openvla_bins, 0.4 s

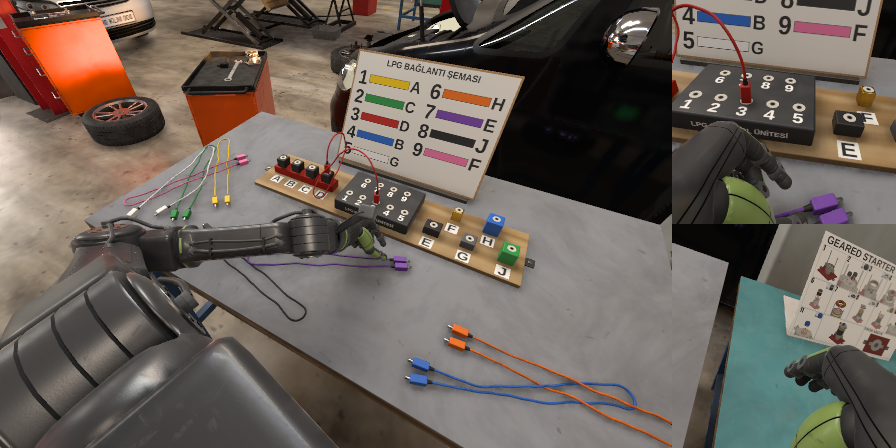R 608 232 251, -11 59 80, 78 -45 43, 96, tips 15 -12 123, 21 106 124, 4 106 125, -13 107 122, -28 104 102. L 100 54 669, 64 58 51, -9 71 -70, 12, tips 16 -28 124, 15 -66 126, 6 -44 74, -10 -40 66, -22 -40 59. Base. Head 42 45. Camera 1378, 0 -70 -71

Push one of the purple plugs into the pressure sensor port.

128 128 128 128 128 128 255 128 128 128 128 128 128 128 128 128 128 128 128 128 128 128 141 131 129 130 115 142 31 128 128 128 128 128 128 128 128 128 128 128 128 128 128 128 128 128 128 128 128
